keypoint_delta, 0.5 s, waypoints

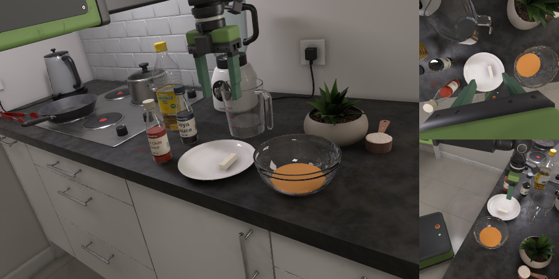R -12 238 748, 0 100 0, 82 0 -57, 70. Camera 423, -7 42 90, 99 16 0

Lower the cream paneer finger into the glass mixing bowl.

R498604496500501500500500500
